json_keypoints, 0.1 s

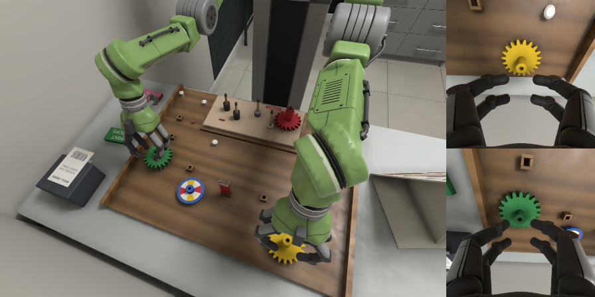R 613 -236 80, 26 4 -96, -13 99 0, 33, tips 18 -25 146, 18 24 146, -18 25 146, -18 -25 146. L 732 174 97, 26 0 -97, 0 100 0, 34, tips 19 25 131, 18 -25 131, -18 -25 130, -18 25 131. Base. Camera 838 122 596, -48 -26 -84, -35 93 -9
{"right": {"points": [581.7, -240.5, 195.5, 616.4, -262.5, 79.6, 609.4, -209.5, 79.8], "thumb": [18.4, -25.0, 146.2], "index": [18.4, 24.4, 146.1], "middle": [-18.4, 24.8, 146.3], "ring": [-18.4, -24.8, 146.3]}, "left": {"points": [700.9, 174.4, 213.2, 731.9, 201.5, 97.3, 732.1, 147.2, 97.3], "thumb": [18.5, 25.3, 131.1], "index": [18.4, -25.0, 130.7], "middle": [-18.4, -24.8, 130.4], "ring": [-18.4, 24.5, 130.7]}, "base": [0.0, 0.0, 0.000]}

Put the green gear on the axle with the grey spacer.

{"right": {"points": [581.3, -239.2, 195.4, 616.1, -261.3, 79.6, 609.0, -208.0, 79.7], "thumb": [18.4, -25.9, 146.1], "index": [18.4, 24.5, 146.0], "middle": [-18.4, 25.0, 146.3], "ring": [-18.4, -24.9, 146.3]}, "left": {"points": [701.1, 174.3, 213.0, 732.1, 201.4, 97.1, 732.3, 147.0, 97.2], "thumb": [18.5, 26.0, 131.1], "index": [18.4, -25.1, 130.6], "middle": [-18.4, -25.1, 130.5], "ring": [-18.4, 24.1, 130.3]}, "base": [-0.1, 0.1, 0.000]}
